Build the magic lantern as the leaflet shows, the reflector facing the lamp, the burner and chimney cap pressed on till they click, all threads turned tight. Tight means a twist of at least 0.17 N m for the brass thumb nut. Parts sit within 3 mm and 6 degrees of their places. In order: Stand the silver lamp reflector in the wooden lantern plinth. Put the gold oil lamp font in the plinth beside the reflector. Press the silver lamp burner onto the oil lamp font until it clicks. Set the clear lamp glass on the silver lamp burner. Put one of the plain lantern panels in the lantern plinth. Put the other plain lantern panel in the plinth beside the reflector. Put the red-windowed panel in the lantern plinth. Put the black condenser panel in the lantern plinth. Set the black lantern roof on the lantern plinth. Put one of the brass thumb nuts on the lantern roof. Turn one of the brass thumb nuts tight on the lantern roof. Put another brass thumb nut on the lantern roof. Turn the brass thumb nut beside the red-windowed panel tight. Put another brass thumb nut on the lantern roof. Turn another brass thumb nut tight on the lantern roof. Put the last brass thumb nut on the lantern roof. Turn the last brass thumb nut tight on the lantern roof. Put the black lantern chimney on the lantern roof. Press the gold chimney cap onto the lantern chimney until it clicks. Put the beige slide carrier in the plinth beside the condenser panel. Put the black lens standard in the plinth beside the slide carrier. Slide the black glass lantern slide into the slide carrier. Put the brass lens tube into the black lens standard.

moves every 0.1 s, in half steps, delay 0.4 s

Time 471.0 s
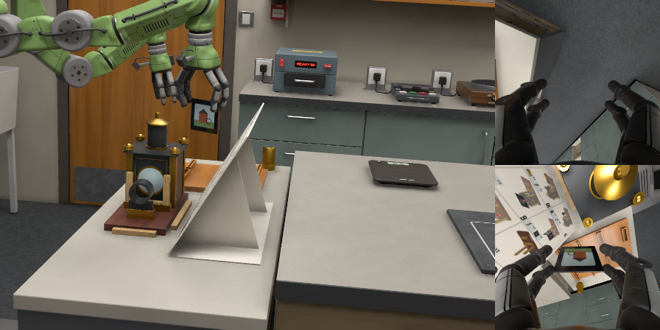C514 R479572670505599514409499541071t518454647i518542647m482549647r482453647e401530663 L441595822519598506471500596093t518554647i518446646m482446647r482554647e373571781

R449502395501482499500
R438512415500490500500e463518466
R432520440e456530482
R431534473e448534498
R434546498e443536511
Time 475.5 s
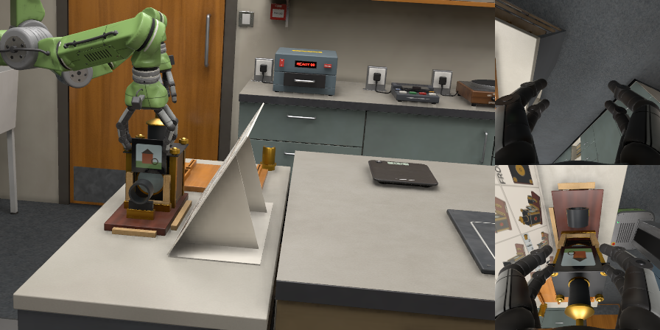C514 R452591633502599517401500510071t518454647i518542647m482549647r482453647e379542649 L441594822519598506471500596093t518554647i518446646m482446647r482554647e373572782

R497504500
hold
R499500499
hold
hold
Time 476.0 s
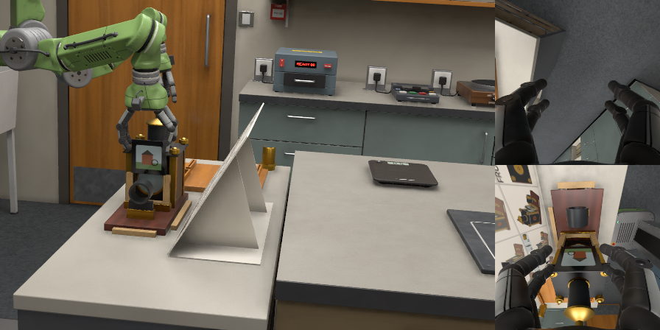C514 R452592634502599517401500510071t518454647i518542647m482549647r482453647e379543649 L441594822519598506471500596093t518554647i518446646m482446647r482554647e373572782

R497498500
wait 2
R497502500
R497506503
R497512503
R497518503
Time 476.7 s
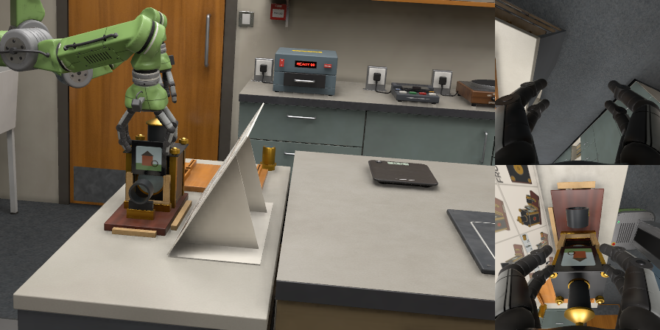C514 R452592633502599517401500510071t518454647i518542647m482549647r482453647e379543649 L441594822519598506471500596093t518554647i518446646m482446647r482554647e373572782

R497526500
R497530500
R497530500
R497532500
R497530500
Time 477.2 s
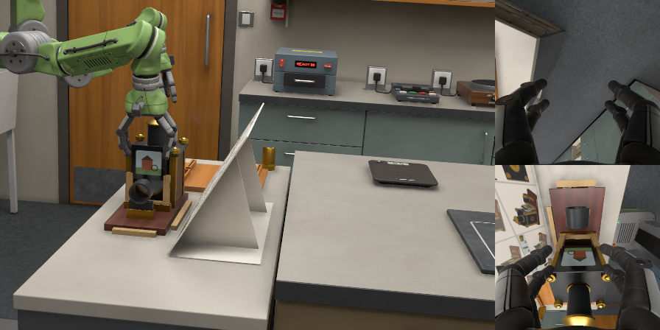C514 R452597634502599517400500510071t518454647i518542647m482549647r482453647e379546649 L441594822519598506471500596093t518554647i518446646m482446647r482554647e373572782

R497528500
R496522499
R499514499
R499508499
hold
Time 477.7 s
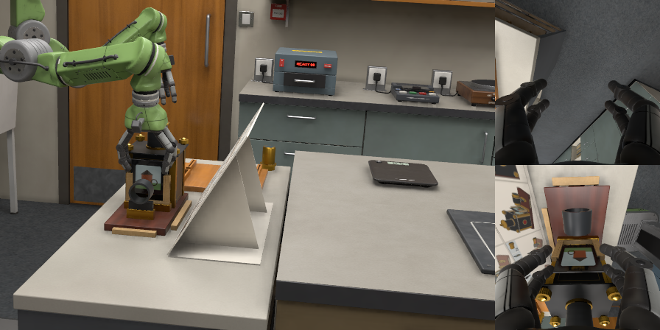C514 R452606634502599517400500510071t518454647i518542647m482549647r482453647e378550650 L441594822519598506471500596093t518554647i518446646m482446647r482554647e373572782

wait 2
Ri500501500m500497500r500503500
Rt500496500i500506500m500501500r500499500
R497496500t500493500i500511500m500504500r500494500
Rt500492500i500511500m500505500r500493500
hold
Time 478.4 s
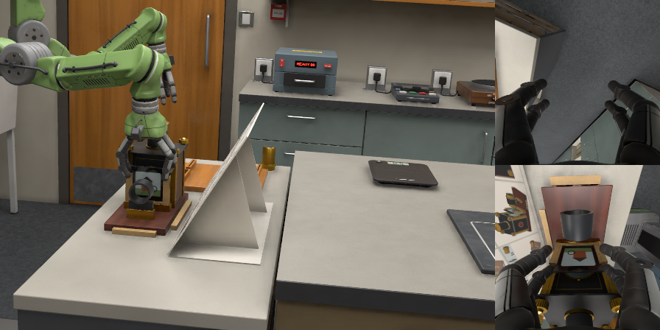C514 R452608634502599517401500510072t518454647i518542647m482549647r482453647e378551650 L441594822519598506471500596093t518554647i518446646m482446647r482554647e373572782

hold
hold
hold
hold
hold
